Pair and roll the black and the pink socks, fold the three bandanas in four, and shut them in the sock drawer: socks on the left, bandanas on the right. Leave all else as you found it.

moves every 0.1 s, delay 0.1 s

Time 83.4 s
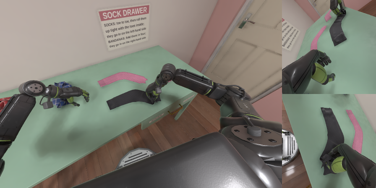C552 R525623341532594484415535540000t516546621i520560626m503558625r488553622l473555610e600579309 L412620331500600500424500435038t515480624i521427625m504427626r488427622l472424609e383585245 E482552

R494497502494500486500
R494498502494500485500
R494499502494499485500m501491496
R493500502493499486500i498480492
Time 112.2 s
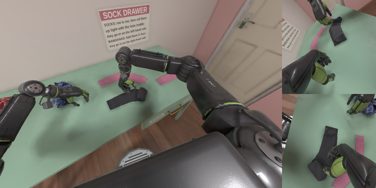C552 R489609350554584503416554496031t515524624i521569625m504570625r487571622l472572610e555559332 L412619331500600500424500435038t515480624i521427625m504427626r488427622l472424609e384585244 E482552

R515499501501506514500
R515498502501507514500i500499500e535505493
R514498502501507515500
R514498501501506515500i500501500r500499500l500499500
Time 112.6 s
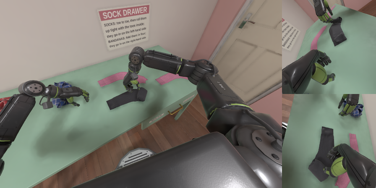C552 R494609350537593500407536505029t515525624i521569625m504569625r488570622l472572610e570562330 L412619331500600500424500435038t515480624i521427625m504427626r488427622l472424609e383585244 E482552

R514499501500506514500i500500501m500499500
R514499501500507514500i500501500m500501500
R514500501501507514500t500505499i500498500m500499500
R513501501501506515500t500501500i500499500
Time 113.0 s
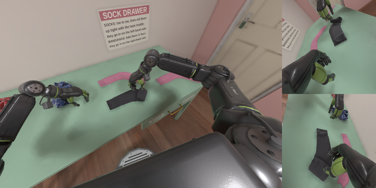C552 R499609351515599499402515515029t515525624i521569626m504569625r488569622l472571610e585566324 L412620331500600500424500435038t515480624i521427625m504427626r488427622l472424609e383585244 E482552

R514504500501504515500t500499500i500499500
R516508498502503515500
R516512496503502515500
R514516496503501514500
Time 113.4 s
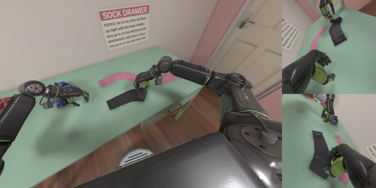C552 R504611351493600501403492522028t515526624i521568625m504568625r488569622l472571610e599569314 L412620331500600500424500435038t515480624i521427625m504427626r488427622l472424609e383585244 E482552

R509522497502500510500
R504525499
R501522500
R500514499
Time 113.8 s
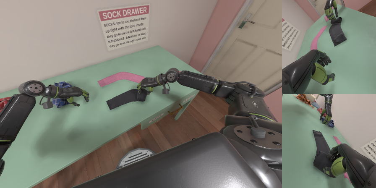C552 R507621351478597504405478522028t515525624i521568625m504568625r488569622l472571610e605573307 L412619331500600500424500435038t515480624i521427625m504427626r488427622l472424609e383585245 E482552

R500506498
R500502498
hold
hold
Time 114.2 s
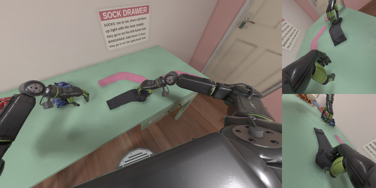C552 R508625351478598505405478522028t515525624i521568625m504568625r488569622l472571610e605575307 L412619331500600500424500435038t515480624i521427625m504427626r488427622l472424609e383585245 E482552

hold
R500500499
hold
R500501499
hold
Rt500501500
R500500499t500501501
hold
Rm500501501
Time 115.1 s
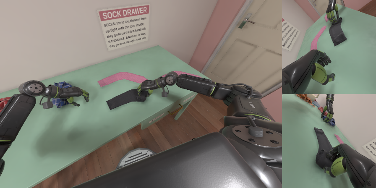C552 R507625351478598504405478522028t515526625i521568625m504568625r488569622l472571610e605575307 L412620331500600500424500435038t515480624i521427625m504427626r488427622l472424609e383585245 E482552

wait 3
Rt500502499m500499500r500496500l501496500
R499501499t500507498i500498499m500498499r500494500l501494500
Rt501512497i500495499m500497499
R499501499t502520494i500490498m500495499
R499500499500500500500t503527489i499486496m500493498
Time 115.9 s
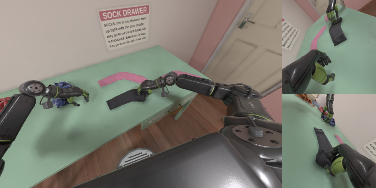C552 R507625351478597505405478522017t515534623i521566625m504566625r488563622l473566610e605575307 L412620331500600500424500435038t515480624i521427625m504427626r488427622l472424609e383585245 E482552

R498500499t503525489i499486496m500492498r500499500l500499500
R498501500i499487496m500493498r500498500l500498500
Rr500497500l500497500
Rt503518491i500485495m501493498r500497500l500497500
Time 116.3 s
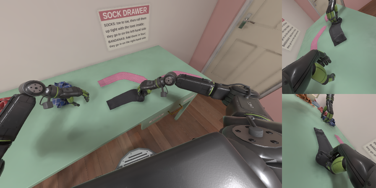C552 R506625351478597505405477522002t516545620i520562624m504562624r488562622l473564610e604575307 L412620331500600500424500435038t515480624i521427625m504427626r488427622l472424609e383585245 E482552

R499501500t503519491i500484495m501492498r500497500l500497500
R498501500
Rt503520490i499484494m500492497l500498500
R499501499t503521490i499483494m500491497r500498500l500498500
hold
Rr500498499
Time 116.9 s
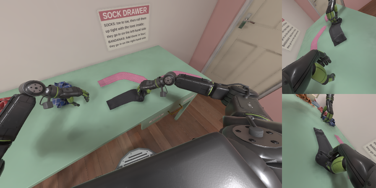C552 R505625351478597505405477522002t516545621i521561625m504561624r488559622l473560610e603576308 L412620331500600500424500435038t515480624i521427625m504427626r488427622l472424609e383585245 E482552

Rt503522489i498482493r500498499l500499500
Rm500491496
Rr500498500l500499500
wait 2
R498499500499500497500
R497497500499499494500
R494494501498498489500t503523488
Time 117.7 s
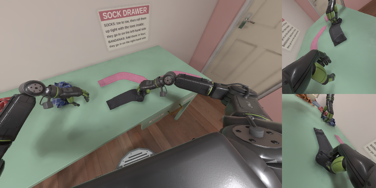C552 R505625351478598504405478522001t516545621i521562625m504561625r487557622l473558610e603576309 L412620331500600500424500435038t515480624i521427625m504427626r488427622l472424609e383585245 E482552

R493491501497498485500
R491489501498497484500
R491490501498496484500l500499500
R490491501498495484500m501491497
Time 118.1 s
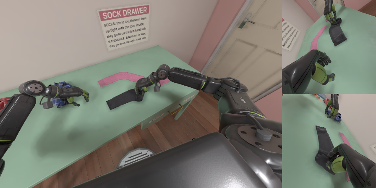C552 R503622352499600500402499519001t516545621i521561625m504561625r487556622l473558610e595573316 L412620331500600500424500435038t515480624i521427625m504427626r488427622l472424609e383585245 E482552

R489492501499494484500r500499500
R488493501499494485500
R488494501499494485500i500481493m500490496
R488495500499493485500
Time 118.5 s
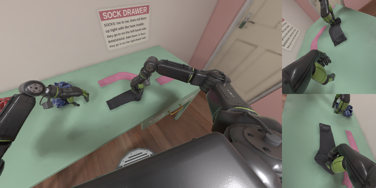C552 R499619352523597498403523511001t516544621i520561625m504560625r487556622l472557610e581570324 L412620331500600500424500435038t515480624i521427625m504427626r488427622l472424609e383585244 E482552

R488496499499493485500r500499500
R488497499500493485500t502525487l500499500
R488498499501493485500t502525487i497482493
R489499498501492485500
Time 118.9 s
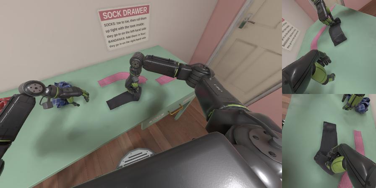C552 R495618353542591499409542502001t517544622i523560625m503559625r487555622l472557610e565566330 L412620331500600500424500435038t515480624i521427625m504427626r488427622l472424609e383585244 E482552

R489501497501492485500
R489502497502493485500
R489502497502493485500r500499500
R489504496502493485500
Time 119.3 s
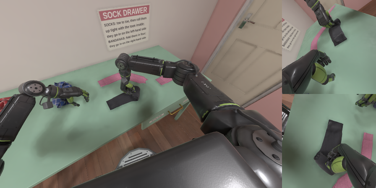C552 R490618352564577507424564492001t516544622i520560625m503559625r487555622l472556610e549563331 L412620331500600500424500435038t515480624i521427625m504427626r488427622l472424609e383585244 E482552

R489506495503493486500i500481493
R488507494504493486500
R489508494504493486500
R492506495503494489500t503527486m501491496
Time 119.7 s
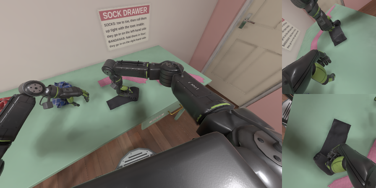C552 R485620351578560517441580487001t517543622i521560626m503558625r487554622l472556610e533562329 L412620331500600500424500435038t515480624i521427625m504427626r488427622l472424609e384585244 E482552

R496503497502497493500
R499501498501498497500l500499500
Rr500499500
hold
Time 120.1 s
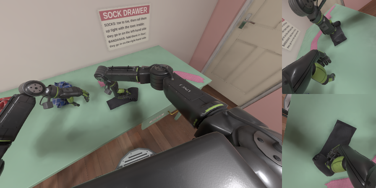C552 R483622350584550523452587487001t517543622i521560626m503558625r487554622l472556610e524563326 L412620331500600500424500435038t515480624i521427625m504427626r488427622l472424609e384585244 E482552

R501499500
hold
hold
hold
R501499498500498500500
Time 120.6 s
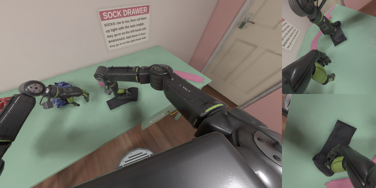C552 R483622350583550524452587486001t517543622i521560626m503558625r487553622l472555610e524563326 L412620331500600500424500435038t515480624i521427625m504427626r488427622l472424609e384585244 E482552

R501499498500495500500t502524488i499483493m501492497
R501498499500495500500t501518492i499486495m501494498e499495501
R501496499500497500500t500515494i499488496
R502495499t499510496i499490497m501496499r500501500l500501500
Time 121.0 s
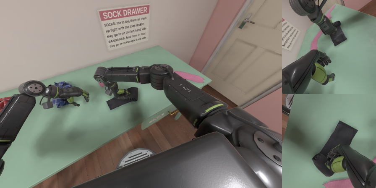C552 R483622350582550527453587484001t517543623i522560626m503558625r487553622l472555610e524562326 L412620331500600500424500435038t515480624i521427625m504427626r488427622l472424609e384585244 E482552

R503496499t498499500i499497499m500500499r500506500l500506500
R502496500t498491501i500501499m500503500r500508499l499508500
R501495500t498489501i500503499m500505500r500508499l501506500
R498495498500500501500t499489501i500505500r500506500l500506500
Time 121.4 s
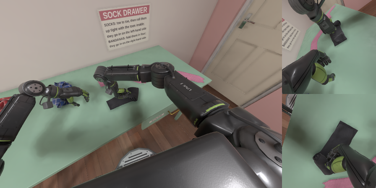C552 R483620350582550529453587483005t516539623i521559625m504559625r487558622l472560610e525561326 L412619331500600500424500435038t515480624i521427625m504427626r488427622l472424609e384585244 E482552

R494495496499500502500m500504500r500504500l501505500
R490495495499500503500t500497500m500502500
R488495495499500504500t500498500i500502500m500503500r500503500l500503500
R491492496497500508500i500502500
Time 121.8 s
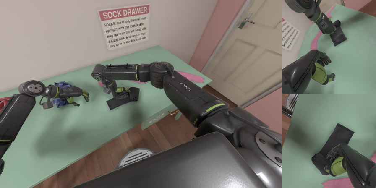C552 R480618349580552528451585482020t515529624i521564625m504564625r487564621l473566610e523560326 L412619331500600500424500435038t515480624i521427625m504427626r488427622l472424609e384585244 E482552

R495489497496500512500t500497500i500503500m500503500r500504500l500503500
R500487499495500514500
R502486499495500514500t500497500i500504500m500503500r500503500l500504500
R502485499495500514500
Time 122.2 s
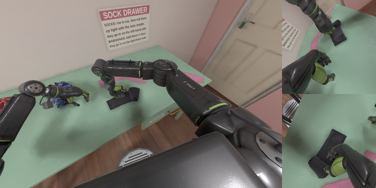C552 R476615348571566525438575478025t515527624i521566625m504567625r487568621l473569610e529559328 L412619331500600500424500435038t515480624i521427625m504427626r488427622l472424609e384585244 E482552

R501486499495500514500t500498500m500502500r500502500
R502489500496500511500t500498500i500501500
R502492500497500507500m500501500
hold
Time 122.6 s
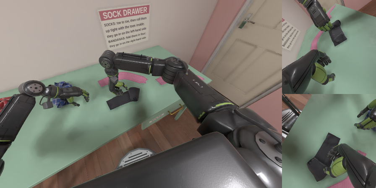C552 R476610348556580521425560473030t515525624i521569625m504569625r487570621l472572610e538559331 L412619331500600500424500435038t515480624i521427625m504427626r488427622l472424609e384585244 E482552

R501498499
hold
hold
R504499501500502503500
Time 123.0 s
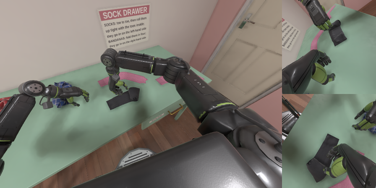C552 R476609348554582519423558472031t515524624i521570625m504570625r487570621l472572610e540560331 L412619331500600500424500435038t515480624i521427625m504427626r488427622l472424609e384585244 E482552

R507499502499503506500t500499500i500501500m500501500r500501500l500501500
R511498503498505509500
R513498504498507512500i500501500m500501500r500501500l500502500
R514498506498508514500i500501500
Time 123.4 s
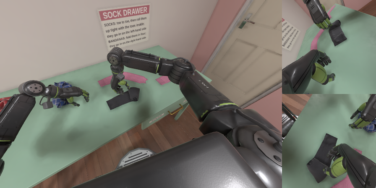C552 R479609349546587515416549476033t515523624i521570625m504571625r487571621l472573610e546561331 L412619331500600500424500435038t515480624i521427625m504427626r488427622l472424609e384585244 E482552

R514498506497508514500t501499500i500501500m500501500r500501500
R514499505497508514500e533506497
R515499505497508514500t500498500i500501500m500501500r500501500l500501500e534507495
R515498506498508514500r500501500
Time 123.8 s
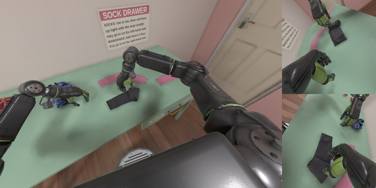C552 R483609351528596507405529486034t515522624i521571625m504572625r487572621l472574610e561565331 L412620331500600500424500435038t515480624i521427625m504427626r488427622l472424609e383585244 E482552

R514499505497508514500i500501500m500501500r500501500l500502500
R514500505497508514500i500501500
R514501504498508514500
R516504503498505514500
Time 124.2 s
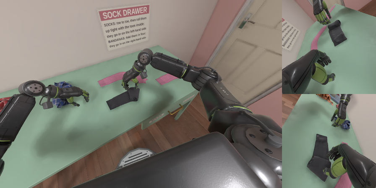C552 R488609353510599502401510496037t515521624i521572625m504573625r487573621l472575610e575570327 L412619331500600500424500435038t515480624i521427625m504427626r488427622l472424609e383585244 E482552

R517508502499502515500
R516512500499501515500
R514516499500501514500
R509523500500500509500
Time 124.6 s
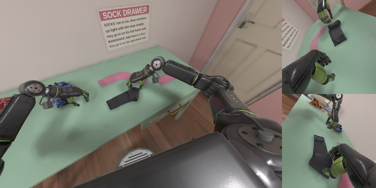C552 R494614354486599500401486501037t515521624i521573625m504573625r487573621l472576610e587576319 L412619331500600500424500435038t515480624i521427625m504427626r488427622l472424609e383585244 E482552

R503527500500500503500
R499522499
R499515498
R500507499
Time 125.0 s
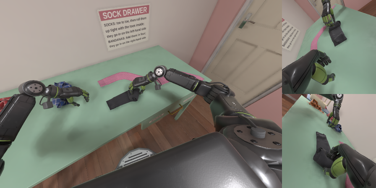C552 R495624354480598500402480501037t515521624i521573625m504573625r487573621l472576610e590582315 L412619331500600500424500435038t515480624i521427625m504427626r488427622l472424609e383585244 E482552

hold
R501500499
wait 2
Rm500501500
R500501499
hold
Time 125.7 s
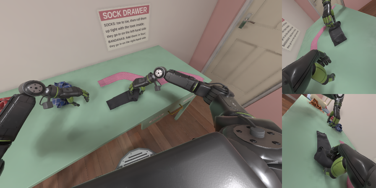C552 R495625354480598500402480501037t515521624i521573625m504573625r487573621l472576610e590582314 L412619331500600500424500435038t515480624i521427625m504427626r488427622l472424609e383585245 E482552

R500501499
R500501499
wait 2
R501501499
Rt500503500i500497500m500497500r500497500l500497500
R499501499t501511498i500495499m500498500r500495500l500494500
R498501499t502522495i499489498m500495499
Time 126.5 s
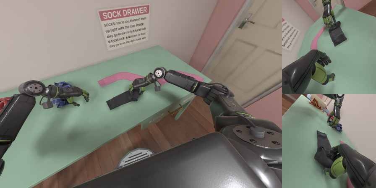C552 R495626354480598500402480501037t515521624i521573625m504573625r487573621l472575610e590583314 L412619331500600500424500435038t515480624i521427625m504427626r488427622l472424609e383585245 E482552

R498501499t503531489i499483496m500492498r500496500l500496500
R498501499t503526490i499484496m500492498r500497500l500497500
R499502499i500486496m500492499r500496500l500496500
R499502499i500486496m500492499r500496500l500495500
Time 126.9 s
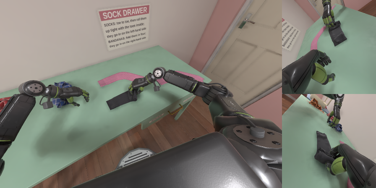C552 R494625354480598500402480501007t516544619i520564624m504567624r487567621l472569610e589583315 L412619331500600500424500435038t515480624i521427625m504427626r488427622l472424609e383585245 E482552

R499502499t502515494i500485496r500496500
R499502500t502516493i499485495m501492498r500496500l500497500
R498502499t502517493i499484495m501492498r500496500l500497500
R498502499t502518492i499483495m501491498l501497500
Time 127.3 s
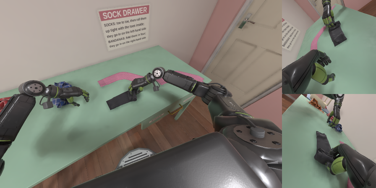C552 R493625355480598500402480501006t517543620i521563625m504564624r487563622l472564610e588583315 L412619331500600500424500435038t515480624i521427625m504427626r488427622l472424609e383585245 E482552

R498502499r500497500
Rt502519491i499482494m500491497l500498500
R499502499t502520491m500491497r500497500l500498500
Ri500482493
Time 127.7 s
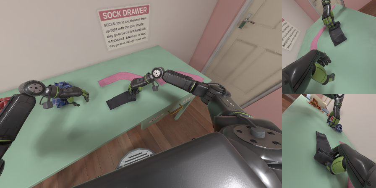C552 R492625355480598500402480501005t517543620i521563625m504563625r487560622l473561610e587583315 L412619331500600500424500435038t515480624i521427625m504427626r488427622l472424609e383585245 E482552

Rt502521490i500481493l500498500
Rm500491497r501498499
hold
hold
Rr500498500
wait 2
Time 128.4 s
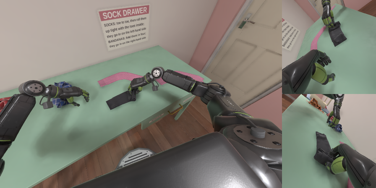C552 R492625355480598500402480501004t517543621i521563625m503562625r487558622l472559610e587583316 L412619331500600500424500435038t515480624i521427625m504427626r488427622l472424609e383585245 E482552

Rm501491497
hold
Rt502522489
Ri499480493l500499500
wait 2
R499501499500499497500m501490496r500498499
R498498499500498493500t502523489
R495494499500497489500
